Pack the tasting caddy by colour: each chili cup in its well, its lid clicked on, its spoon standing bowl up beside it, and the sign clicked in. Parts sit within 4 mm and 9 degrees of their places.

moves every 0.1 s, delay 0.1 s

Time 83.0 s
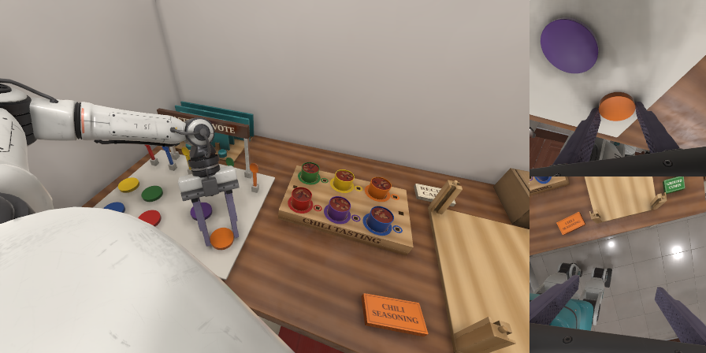C543 R585538228500600500574500433128e601495158 L474628329516588456594500533059e402540324 E543542

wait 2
L500489500500499500490
L501477500500498500500
L506463499500494500500
L514455499500491500500
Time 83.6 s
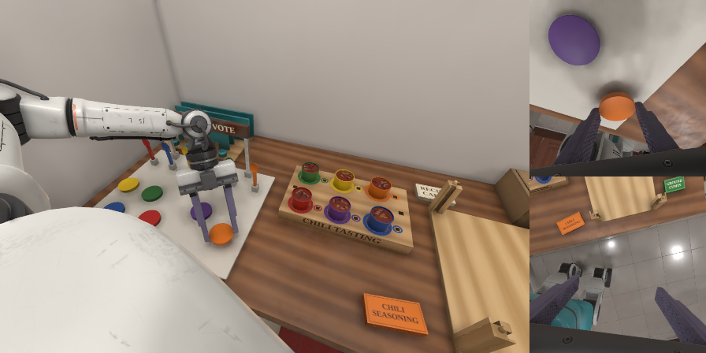C543 R585538228500600500574500433128e601495158 L475618329518589457593500538059e400539321 E543542

L529460498499489500500
L542472497499487500500
L552485499500486500500e523495519
Re500498499 L556495502500485499500e529493522
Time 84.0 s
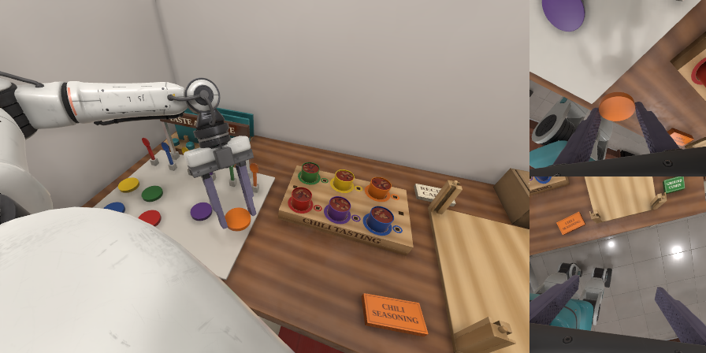C543 R585538228500600500574500433128e601495158 L488606328524589460585500552059e402539324 E543542

L557500507500483499500e533493521
L556501511500482499500
L556501513500483499500
L556501515500483499500
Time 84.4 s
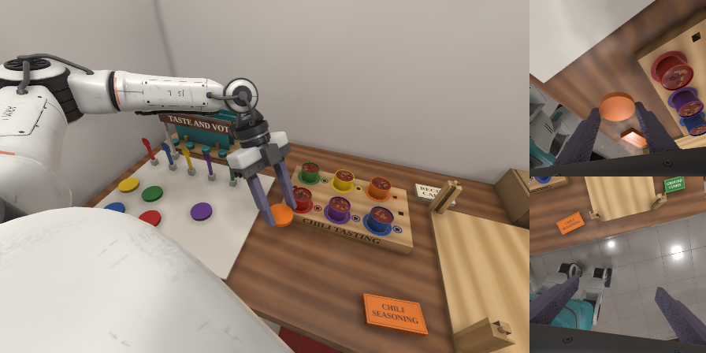C543 R585538228500600500574500433128e601495158 L513605331533588467570501572059e417536333 E543542

L556500518501482500500
L555500519501482500500
L554501520501482499500e541494509
L554501521501482499500e542492506
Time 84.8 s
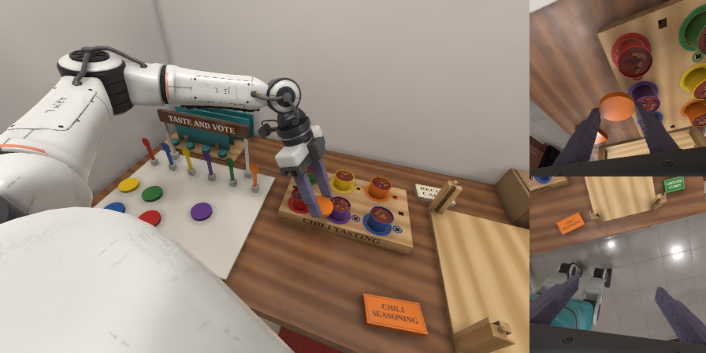C543 R585538228500600500574500433128e601495158 L541605339541588478546501589059e440534341 E543542

L553501522501483499500
L552501524501484500500
L551500527501485500500
L549500530501485499500
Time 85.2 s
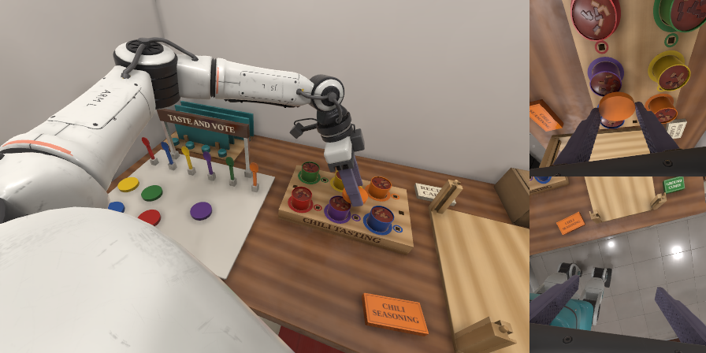C543 R585538228500600500574500433128e601495158 L561604348544589487526501596059e455532342 E543542

L546501534501487499500
L542502535501489500500
L531505527501492500500
L518507517502495499500
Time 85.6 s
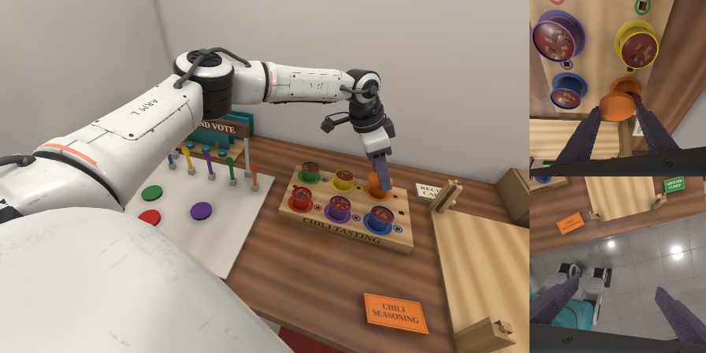C543 R585538228500600500574500433128e601495158 L580605361546589495509501600059e477535338 E543542

L507505509502497499500
L501502504
hold
hold
hold
